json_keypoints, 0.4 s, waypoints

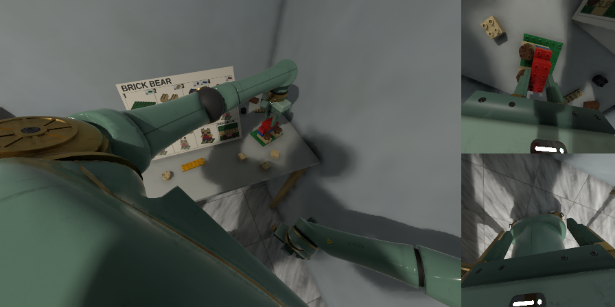R 321 -70 635, 0 0 -100, 0 -100 0, 110. L 642 241 846, 0 0 -100, 26 97 0, 30. Base. Head 40 54. Camera 142 47 1314, 44 37 -81, 64 -77 0
{"right": {"points": [321.5, -70.1, 755.2, 321.3, -4.9, 635.3, 321.3, -134.9, 635.1]}, "left": {"points": [642.2, 241.7, 965.6, 648.6, 265.8, 845.5, 635.6, 217.2, 845.6]}, "base": [0.0, 0.0, 0.000], "head": [0.699, 0.951]}

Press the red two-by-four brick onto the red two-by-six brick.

{"right": {"points": [321.8, -70.1, 755.8, 321.7, -4.9, 635.9, 321.6, -134.9, 635.7]}, "left": {"points": [641.4, 242.2, 965.6, 643.5, 251.9, 845.6, 638.3, 232.6, 845.6]}, "head": [0.698, 0.951]}
